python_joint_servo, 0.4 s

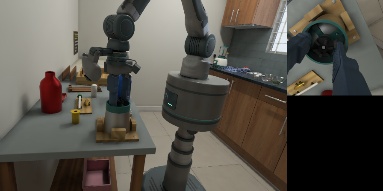R joints -26 38 105 0 37 81, 519 234 951, 0 -1 -100, 82 57 -1, 45. Torso joints 255. Base. Camera 633 806 1171, -35 -89 -31, -94 33 12
arm.servo_j([-0.448, 0.666, 1.825, -0.005, 0.653, 1.421])
arm.gripper.move(0.045)
torso.move(0.255)
base.move(0.000, 0.000, 0.000)

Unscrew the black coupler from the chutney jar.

arm.servo_j([-0.415, 0.656, 1.847, -0.008, 0.640, 2.318])
